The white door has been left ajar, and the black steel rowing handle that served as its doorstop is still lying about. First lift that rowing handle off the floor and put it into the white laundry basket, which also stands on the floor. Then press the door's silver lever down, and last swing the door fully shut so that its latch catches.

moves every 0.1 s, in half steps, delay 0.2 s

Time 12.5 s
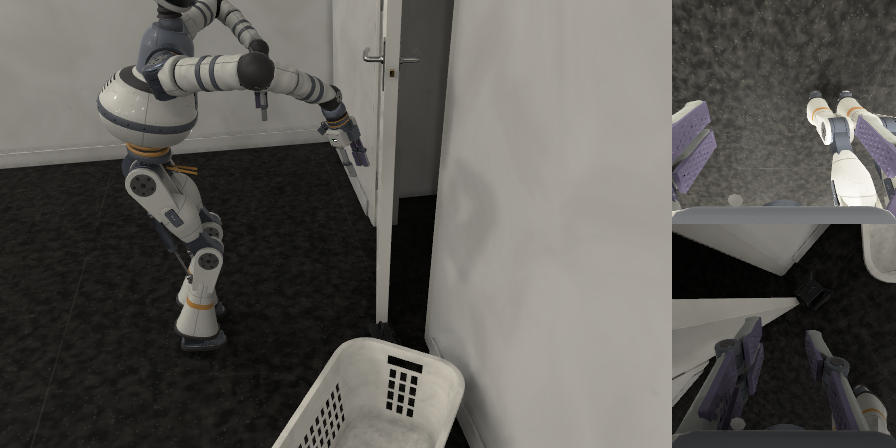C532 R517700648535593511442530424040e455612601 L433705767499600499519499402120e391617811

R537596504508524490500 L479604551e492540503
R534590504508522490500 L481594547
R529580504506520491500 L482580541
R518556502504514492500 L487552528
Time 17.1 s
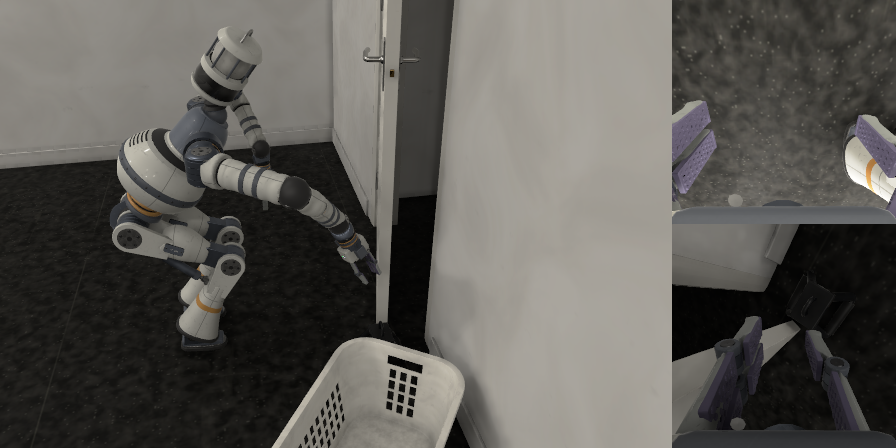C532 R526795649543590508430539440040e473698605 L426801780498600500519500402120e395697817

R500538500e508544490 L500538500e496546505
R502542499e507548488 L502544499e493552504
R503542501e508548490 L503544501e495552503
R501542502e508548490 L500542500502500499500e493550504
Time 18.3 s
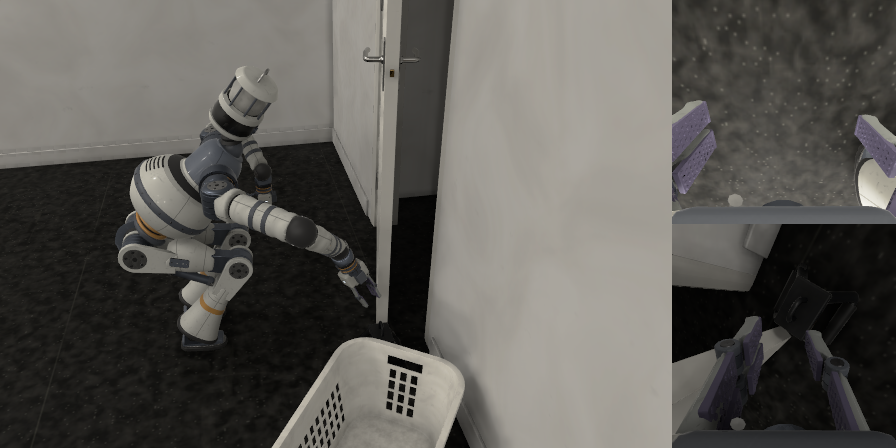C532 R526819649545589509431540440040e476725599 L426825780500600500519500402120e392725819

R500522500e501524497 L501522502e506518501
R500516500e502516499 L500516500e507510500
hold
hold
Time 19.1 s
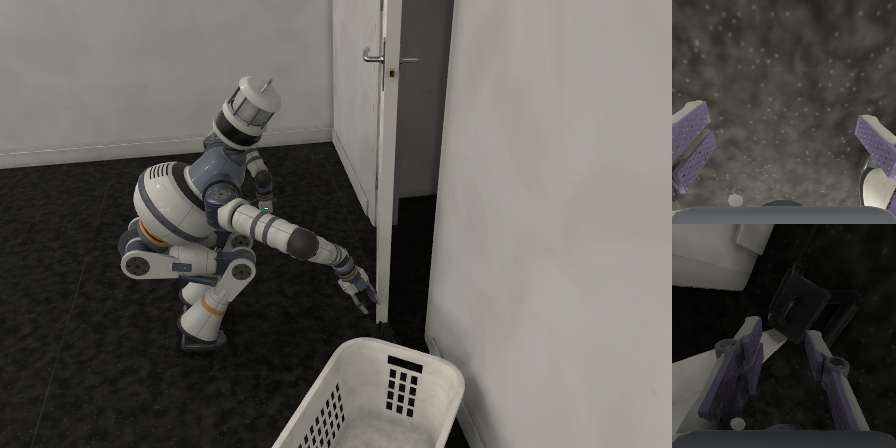C532 R527825649545589509431540440040e477730598 L427831780500600500519500402120e392730819

R517536500514530503500
R517536500516530502500
R518534502516530502500
R518534502516530502500
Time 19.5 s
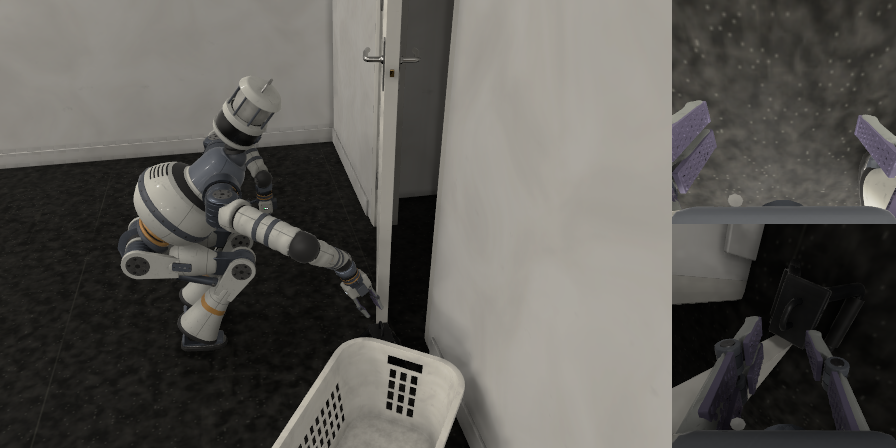C532 R530831650545589508421543457040e478736601 L427831780500600500519500402120e392730819

R518534502516530502500e499536513
R517534503514528503500e495542511
R518538502511520502500e490550509
R521540503506510501500e490548514
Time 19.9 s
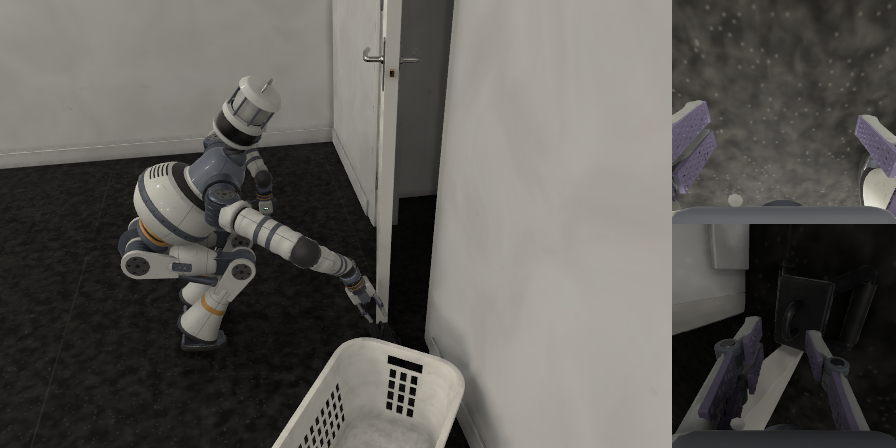C532 R533837650545589508413545478040e478743603 L427831780500600500519500402120e392730819

R519540504e497538521
R517534503
R514526503
R510520500
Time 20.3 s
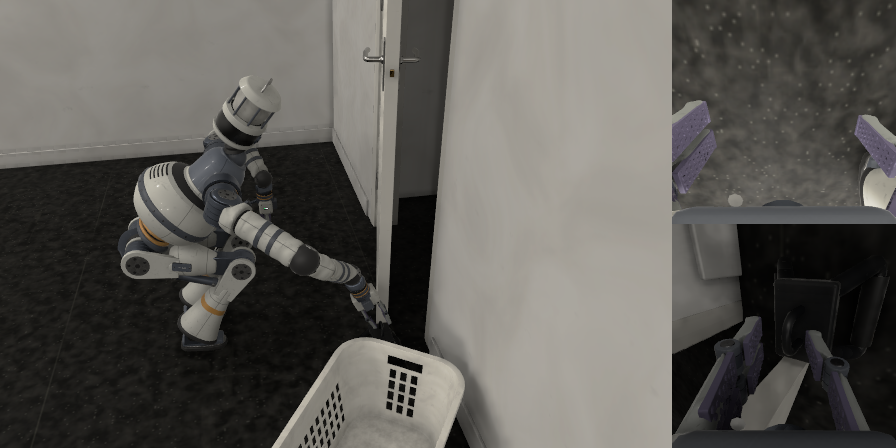C532 R537845651544589508412545484040e477750607 L427831780500600500519500402120e392730819

hold
hold
R501500502
R501500502500500500460
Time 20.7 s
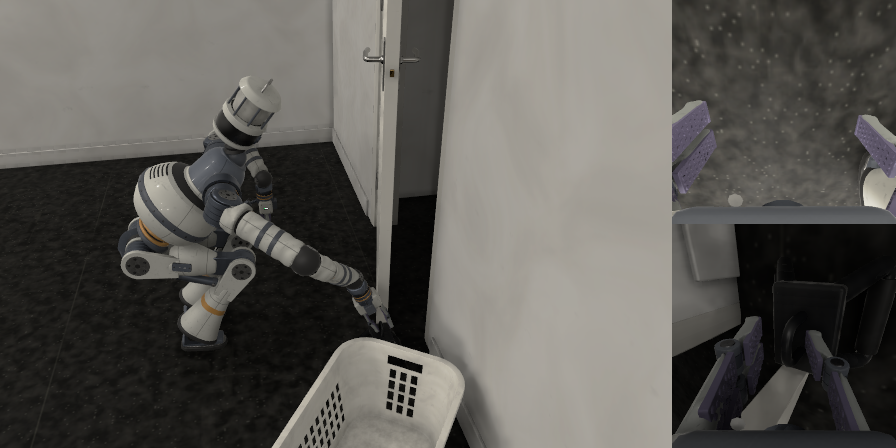C532 R538848651544589508412545483040e477752609 L427831780500600500519500402120e392730819

hold
hold
hold
hold
hold
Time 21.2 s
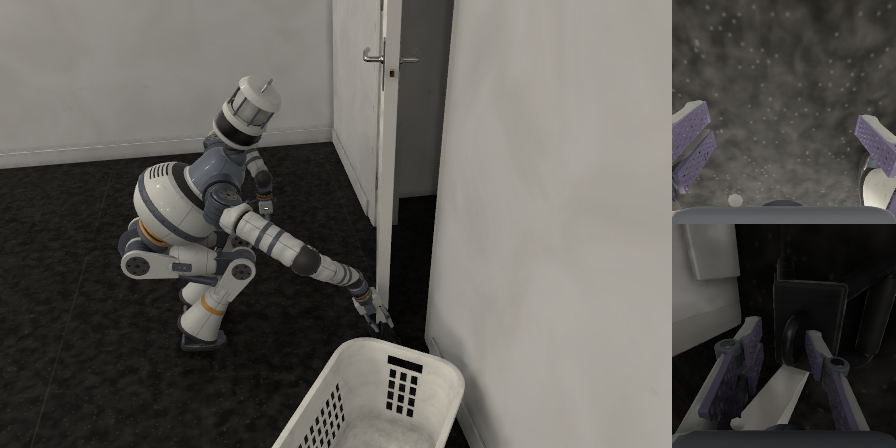C532 R538848651544589508412545483029e477752610 L427831780500600500519500402120e392730819

hold
hold
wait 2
R503482498
R504466495
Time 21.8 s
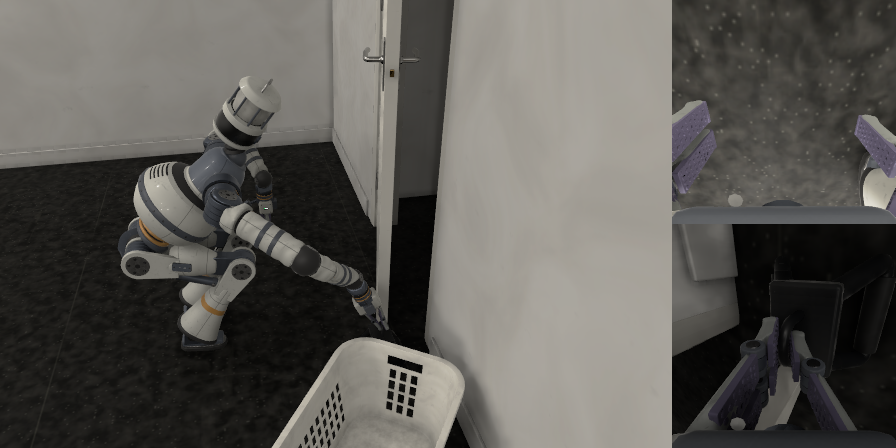C532 R538848651544590508412545484010e477752609 L427831780500600500519500402120e392730819

R503436491
R503408491
R500378486
R500368483501502497500
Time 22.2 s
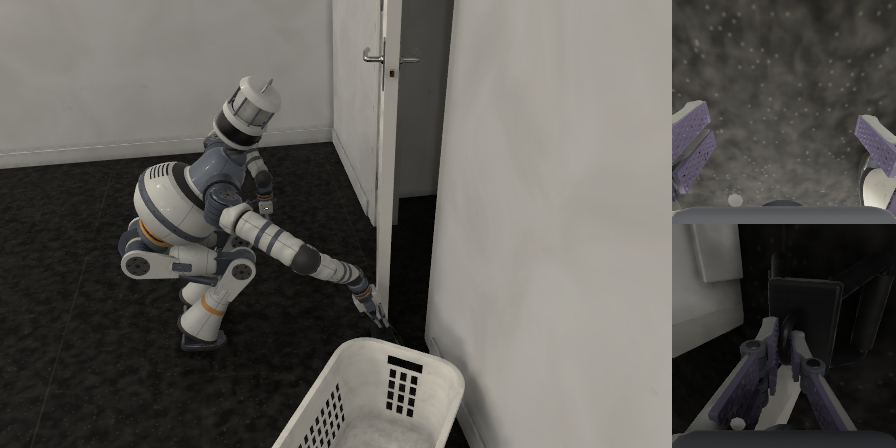C532 R538840649544590508412544483010e477747605 L427831780500600500519500402120e392730819

R500364478501506497500
R500372476501512497500
R502370474501514497500
R501370473501516497500
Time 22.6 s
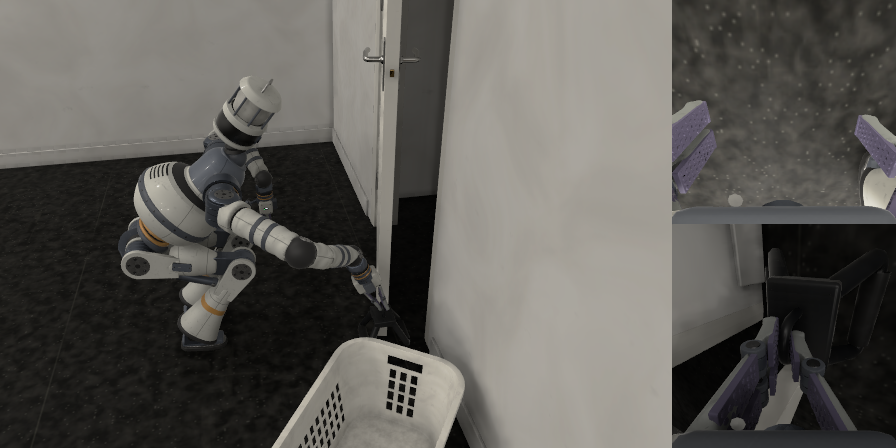C532 R537817645544590506411545487010e474734595 L427831780500600500519500402120e393730819

R500374471501514497500
R501374466501516497500
R500376457501514497500
R498384443501514497500
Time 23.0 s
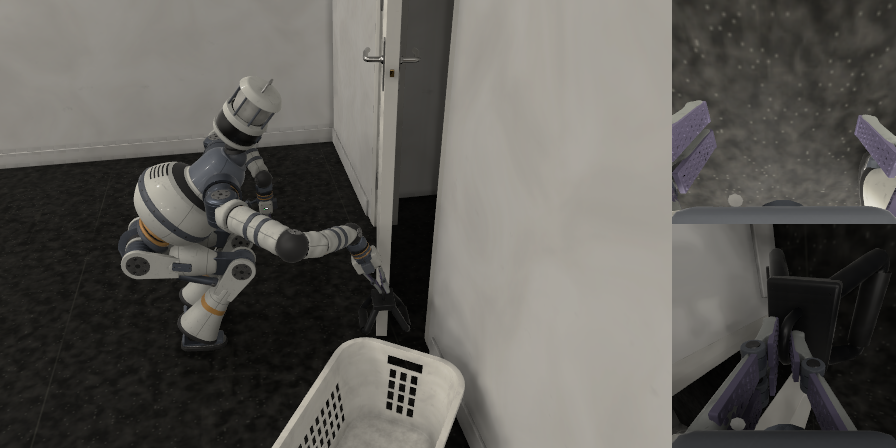C532 R536795639544590502410544496010e469724588 L427831780500600500519500402120e393730819

R497398427501516497500
R495410414501516497500
R492424402498516497500
R491438393498516497500
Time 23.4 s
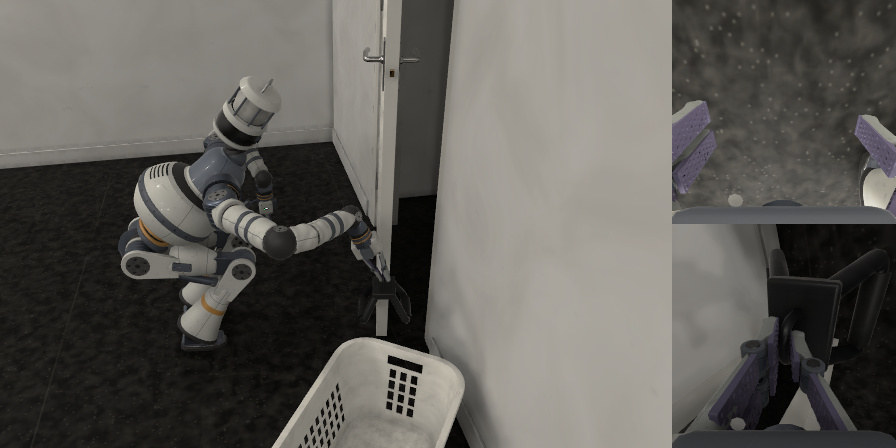C532 R536777626544590498410544505009e461719581 L427831780500600500519500402120e392730819

R491454390498516497500e445514462
R492462387501516497500e446520466
R491472393499514496500
R492478409498512497500
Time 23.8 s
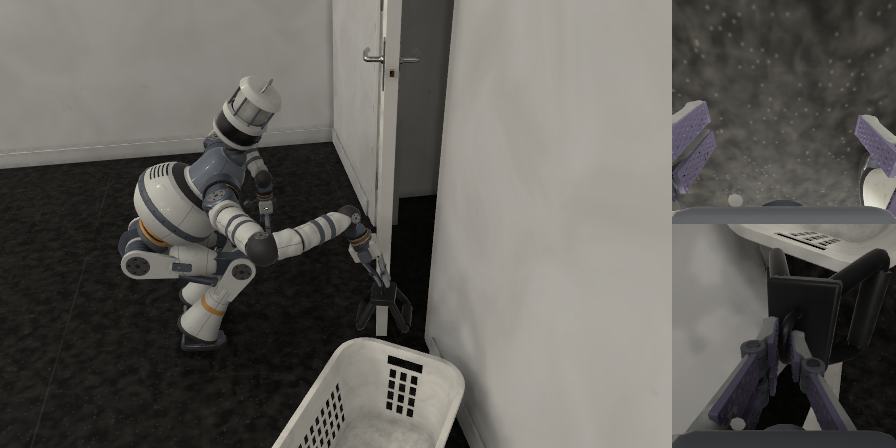C532 R534769604544590493411544514009e450721574 L427831780500600500519500402120e392730819

R495482446498508497500
R497484478
hold
hold
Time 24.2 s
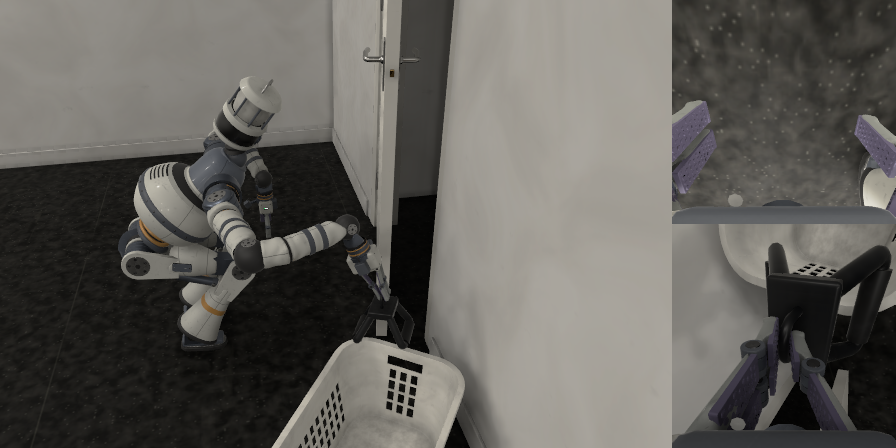C532 R533768591544589490413545519010e445722571 L427831780500600500519500402120e392730819

hold
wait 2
R499486503
hold
R499486503
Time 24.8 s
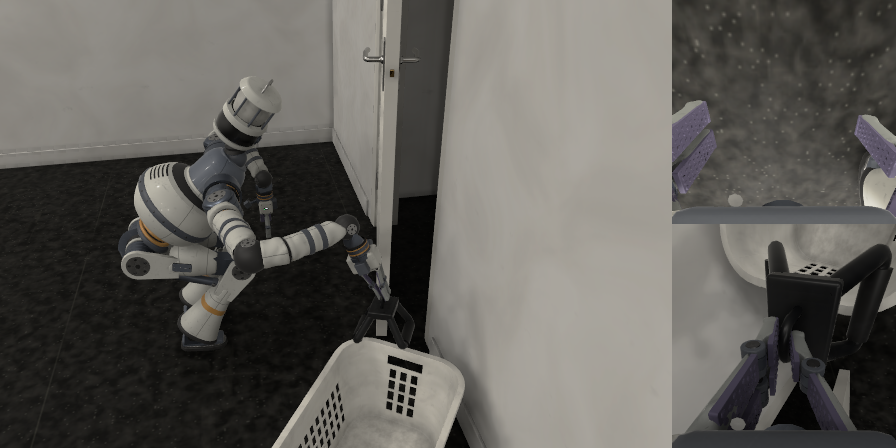C532 R533768592544589491413545519009e445722571 L427831780500600500519500402120e392730819

hold
hold
R494488473499504498500
R491488441501508497500
R487490410503514498500
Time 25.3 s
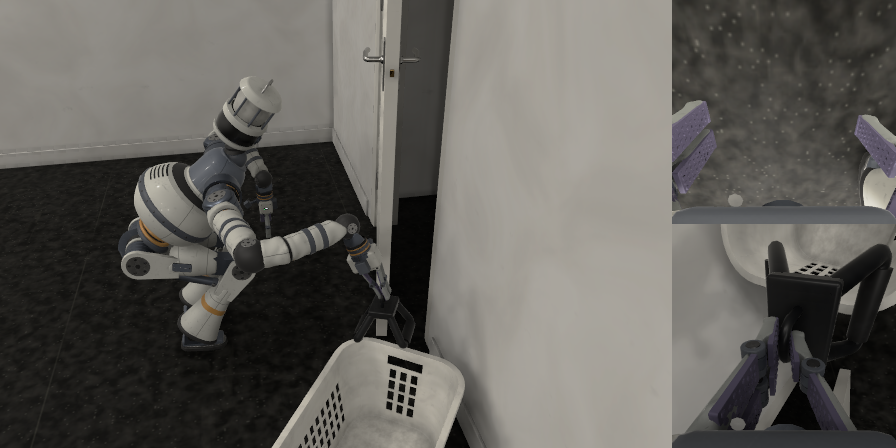C532 R533767590544589490413545520010e445722571 L427831780500600500519500402120e392730819

R487494395506518498500
R487502391506518498500
R486514394506518498500
R486534401505518497500
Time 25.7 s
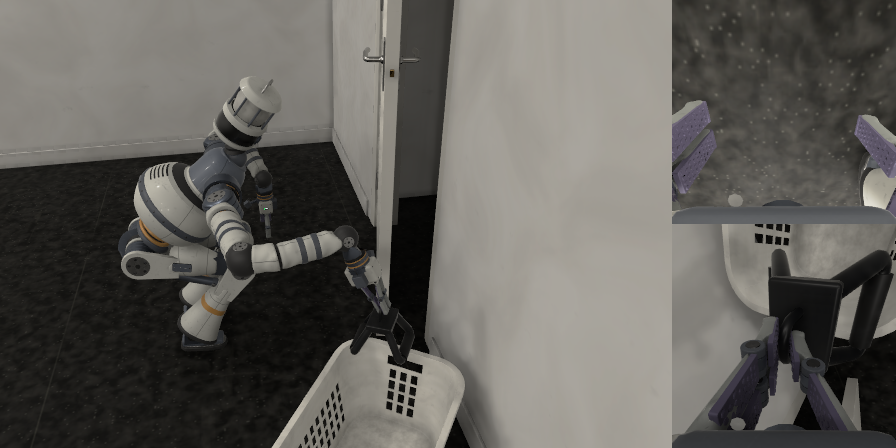C532 R531768571543590490415544531010e439724569 L427831780500600500519500402120e392730819

R488552414505516497500
R491576441504514499500
R495590467502510499500
R498598489
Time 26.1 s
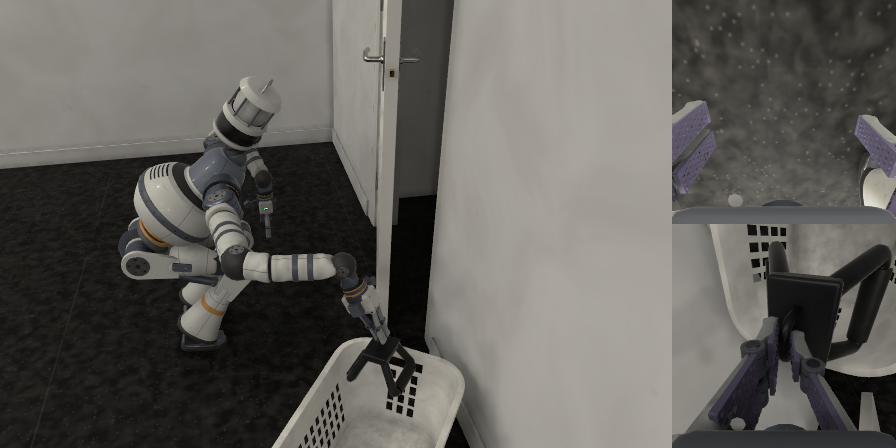C532 R529780554542590490420543542010e438726568 L427831780500600500519500402120e392730819

R497602499
R498602504
R496604505
R497604502
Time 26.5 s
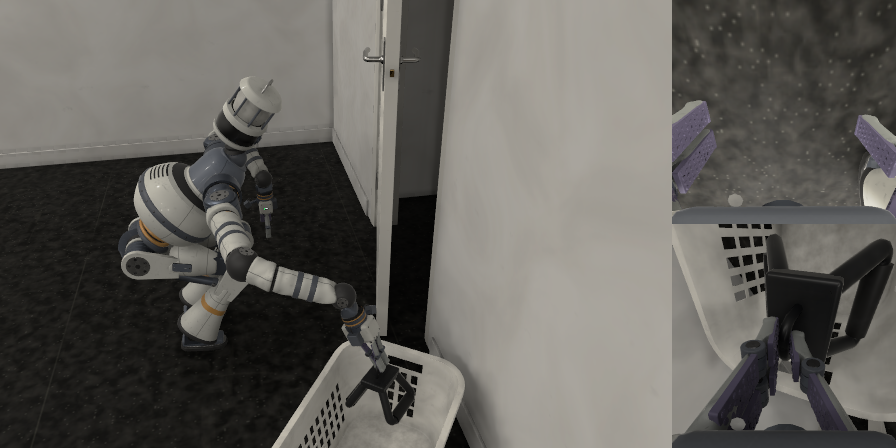C532 R529802552543590489421543544009e442728570 L427831780500600500519500402120e392730819

R497604502
R496604501498500501500e545548527
R497600502
R497590499
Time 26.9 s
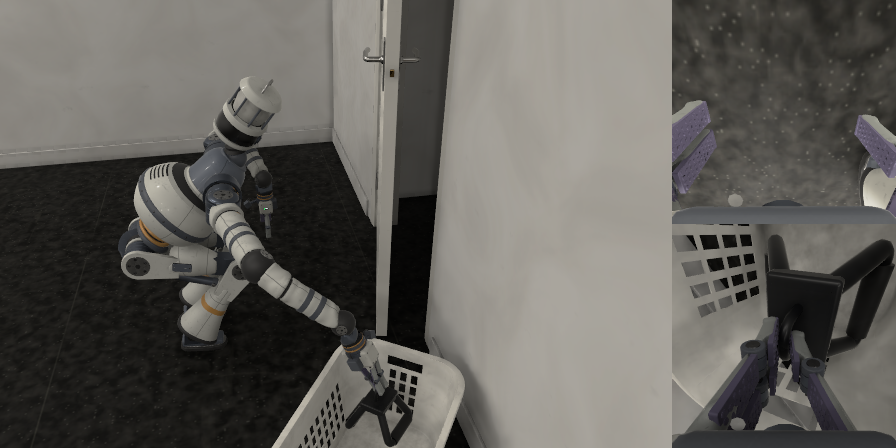C532 R529824552543590490421543544009e451734575 L427831780500600500519500402120e392730819

R499574498
R498552494
R499536496
R499520496
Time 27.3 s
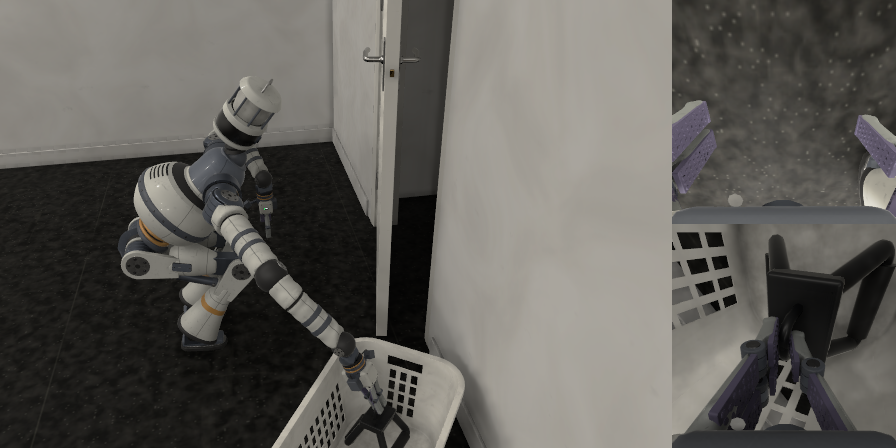C532 R529841553542590490421542544009e457747582 L427831780500600500519500402120e393730819

R498510497
R498500497
hold
R499494498
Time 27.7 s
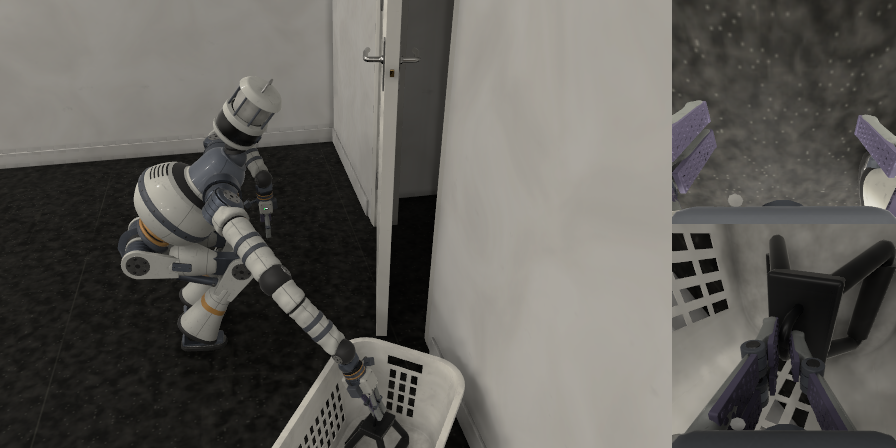C532 R529845553542590489421542544009e458751584 L427831780500600500519500402120e393730819

hold
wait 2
R501496497
R502510496500500500530
hold
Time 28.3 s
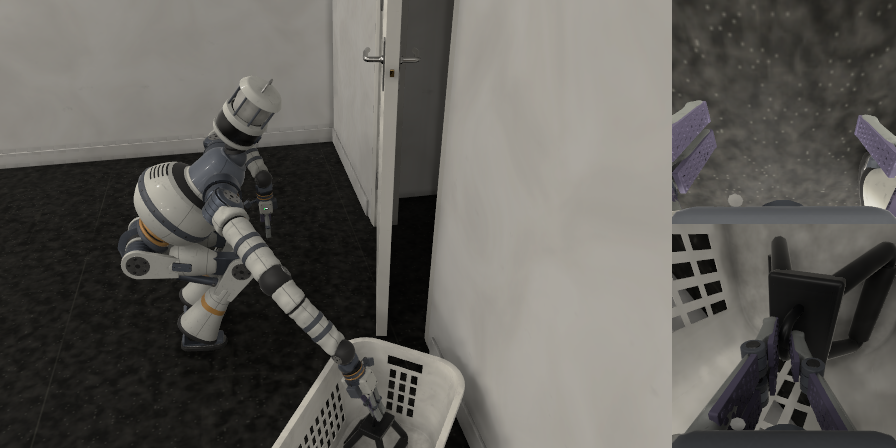C532 R529846553542590489421542544009e458752585 L427831780500600500519500402120e393730819

hold
hold
hold
hold
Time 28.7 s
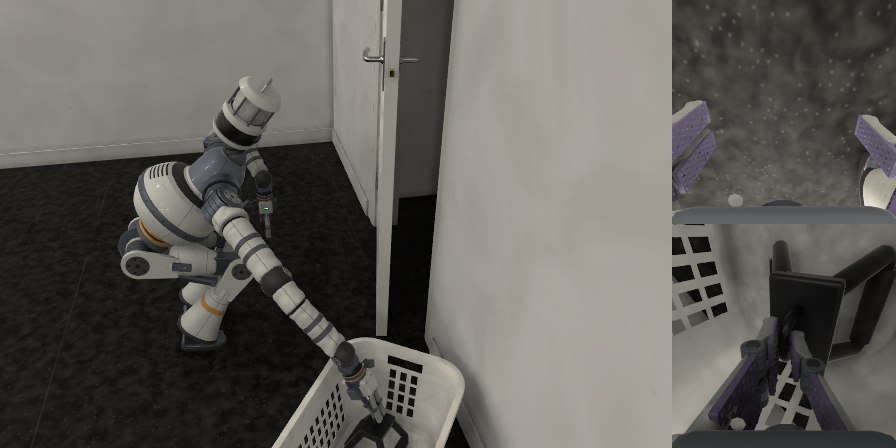C532 R529846552542590490421542544019e459754587 L427831780500600500519500402120e393730819

hold
hold
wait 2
R500498500
R496488501
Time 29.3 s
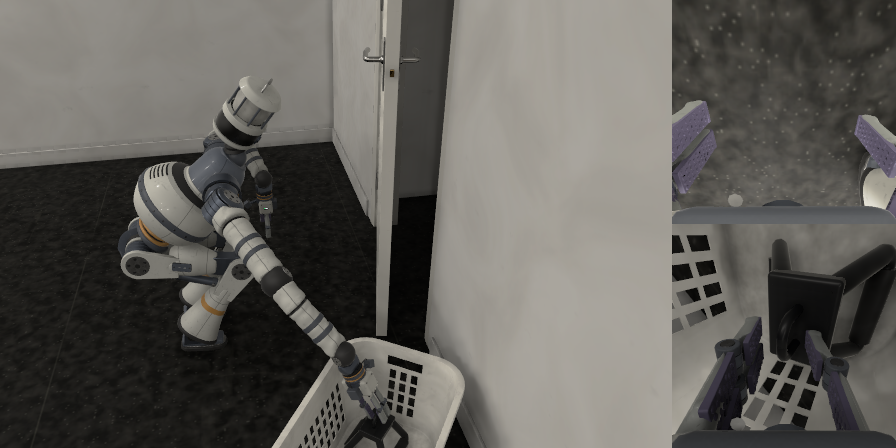C532 R529847552542590489421542544040e459754587 L427831780500600500519500402120e393730819

R489470502
R479444505
R468424507
R459412511
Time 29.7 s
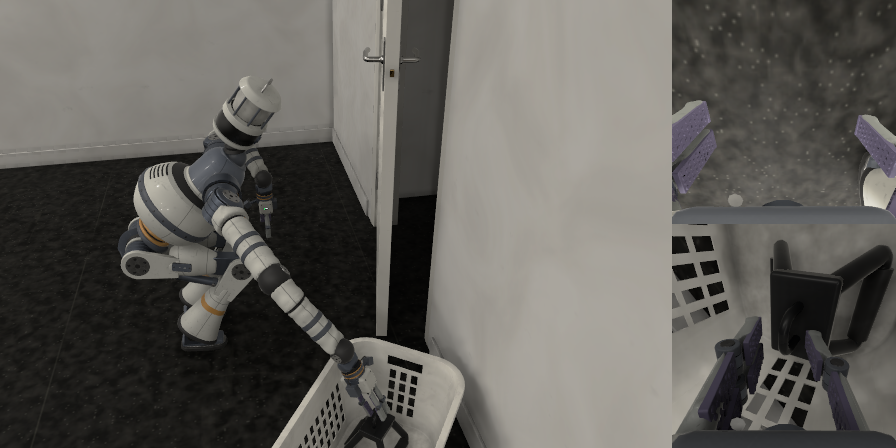C532 R527841553542590489421543544040e456746581 L427831780500600500519500402120e393730819

R458404514
R460398512
R463396510
R465396509
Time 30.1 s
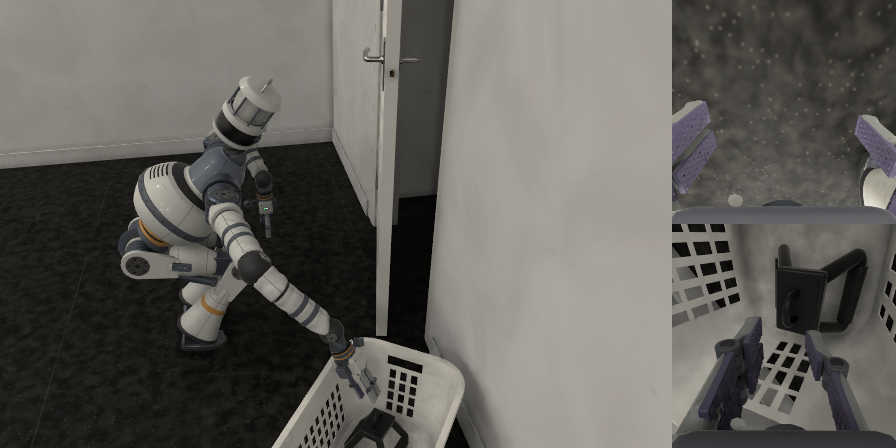C532 R519823555542590489421543544040e442730570 L427831780500600500519500402120e393730819

R468398507e420492482 Le501500502
R472404505
R476416504
R487446502
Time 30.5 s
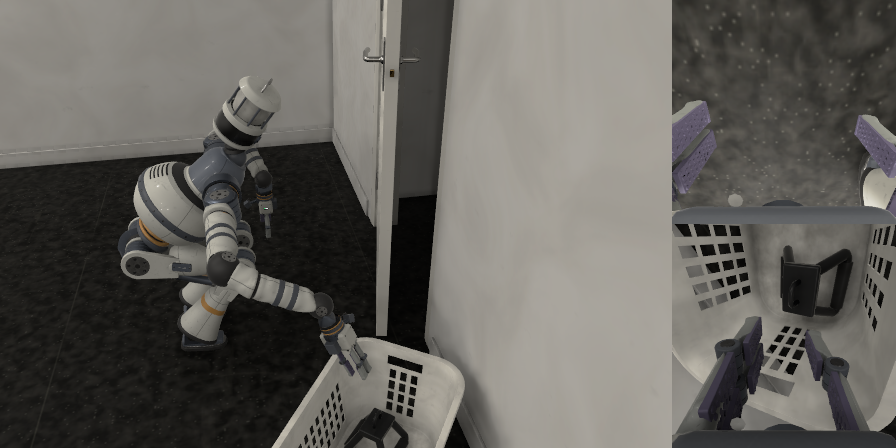C532 R513803556542590489421543544040e425728566 L427831780500600500519500402120e393730819

R496478501
hold
hold
hold
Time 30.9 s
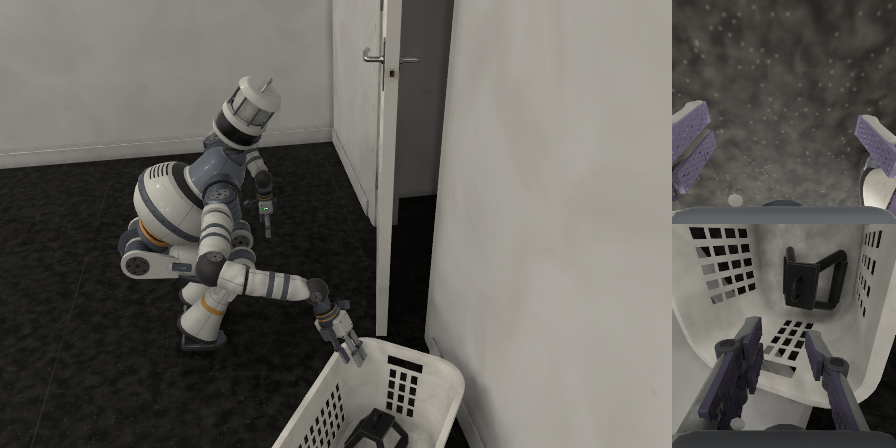C532 R511796557542590490421542544040e421728565 L427831780500600500519500402120e393730819

hold
R501502497
hold
hold
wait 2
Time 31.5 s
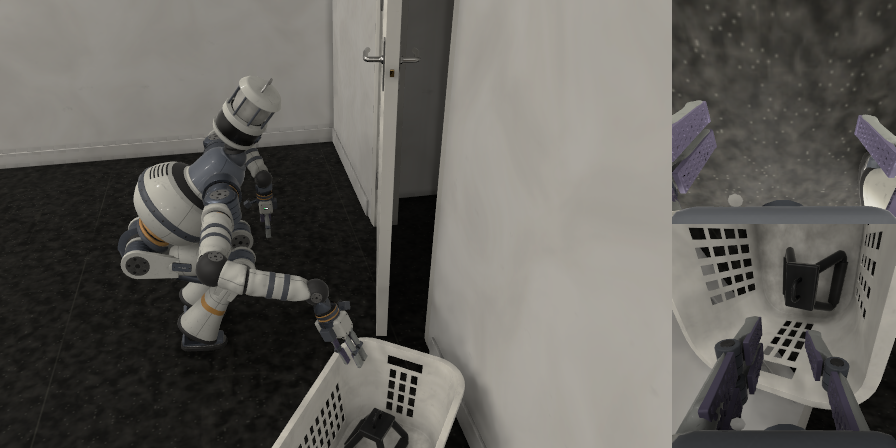C532 R511796556542590490421542544040e422728565 L427831780500600500519500402120e393730819

R500498500 L500496500
R500490500e499490498 L498490501e494492499
R500480500e497482499 L500480500e493484500
R500470500e497474499 L500470500e494474499
R500460500e497468499 L500462500e492468498
R500448500e496460498 L500452500502500499500e489460498
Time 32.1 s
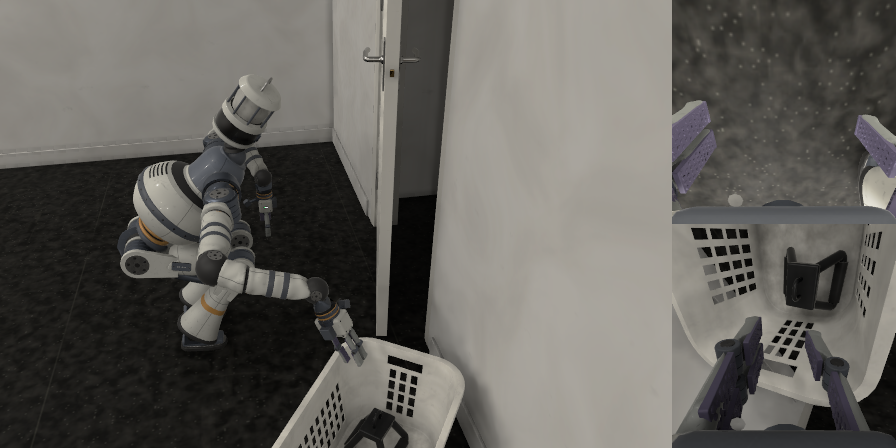C532 R511794556542590490421542544040e421725565 L427828780500600500519500402120e391727819

R500442500e494454499 L500444500e486454497
R500434500502500499500e494450499 L502434499e483448497
R501436502e496448498 L500438500e492442498
R500446500e499446498 L501448502e506440498
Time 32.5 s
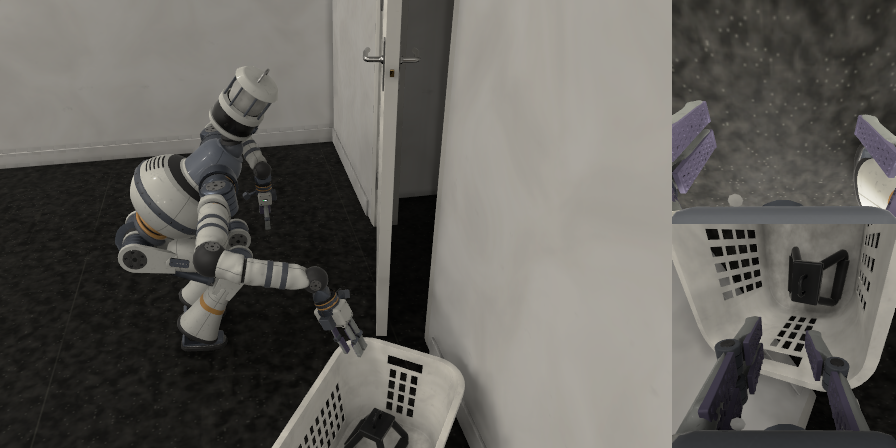C532 R511783556542590490421542544040e420717565 L427818780501600500519500402120e388719818

R500450500e502444499 L501450502500500500500e511436498
R500450500499500498500e500444500 L500450500e511436498
R501450502e500444500 L502450499e512434497
R502450499e502442499 L502450499e515434497
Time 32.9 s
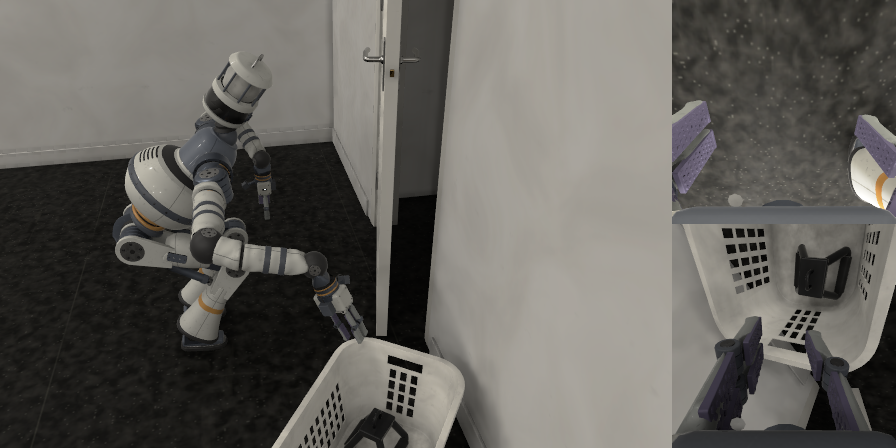C532 R511772556543590490421542544040e420706565 L427807780501600500519500402120e389706818

R500450500e503442501 L501450502500500500500e512434497
R500452500e503444501 L498452501e511436495
R500450500e503444501 L500450500e511436495
R500450500e503444501 L500450500e511438495
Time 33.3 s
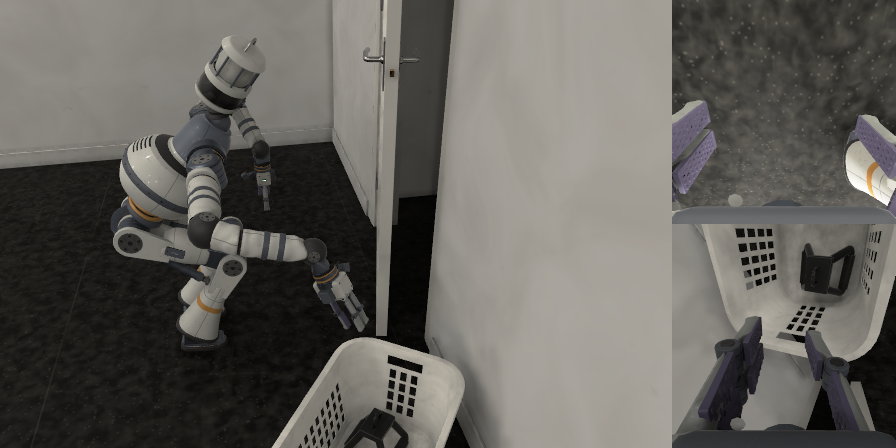C532 R511762557543590490421543544040e420695565 L427797780501600500519500402120e391694817

R500450500e503446501 L500450500e508440494
R500452500e503448501 L500452500e508442494
R500452500e503448501 L500452500e508442494
R500454500e503448501 L500454500e508444494
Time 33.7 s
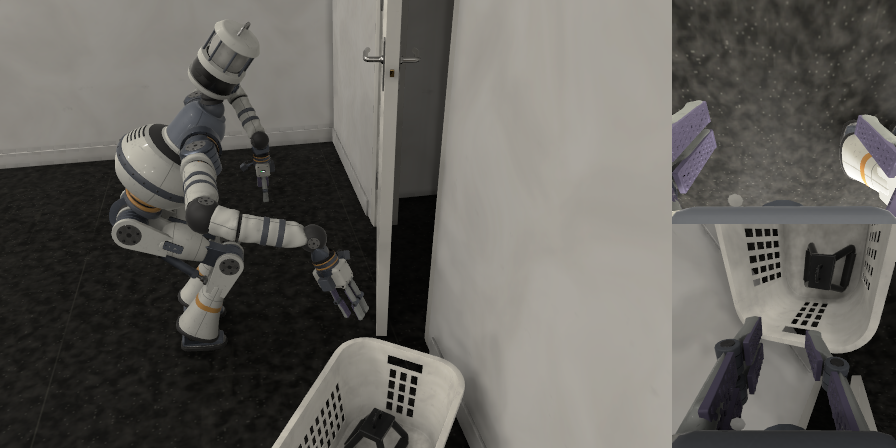C532 R511752556543590490421543544040e421684565 L427787780501600500519500402120e393682816

R500452500e503450501 L500450500e507444496
R500454500e503452501 L500452500e507446496
R501454502e503452501 L500452500e505446497
R500456500e503452501 L500456500e507448496
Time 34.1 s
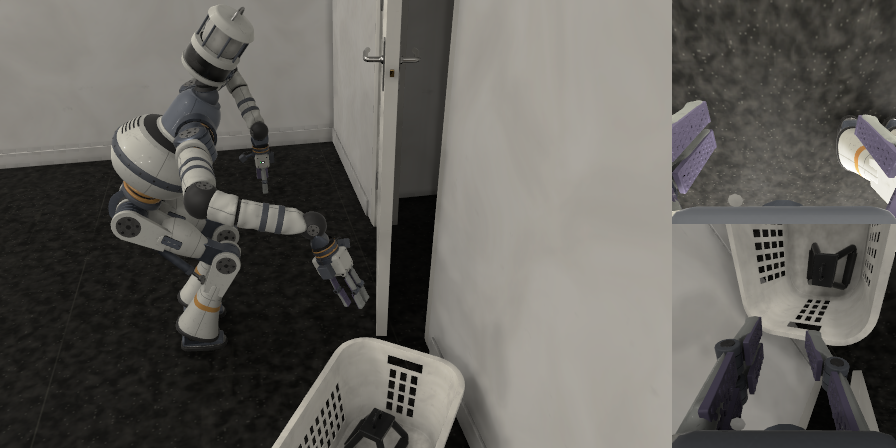C532 R511743556543590490421543544040e421674565 L427778780501600500519500402120e394671815

R500452500e503452501 L500454500e507446496
R499452498e501452502 L500452500e507446496
R500452500499500503500e503452501 L500452500e507446496
R500456500e504454502 L499456498e508448494
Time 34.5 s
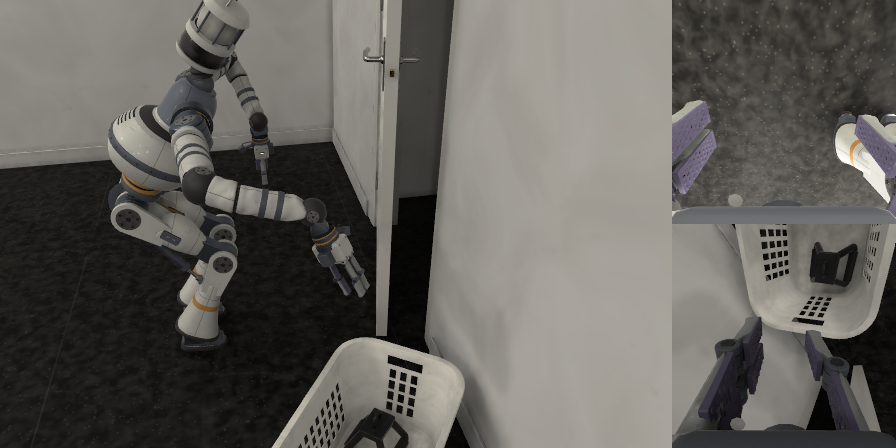C532 R511733556543590490421543544040e421664565 L427768780501600500519500402120e395660814

R500464500e504456502 L497464499e513452494
R497474499e503460501 L497472499e514460493
R498482501e501472502 L498480501499500503500e513470494
Le509484496
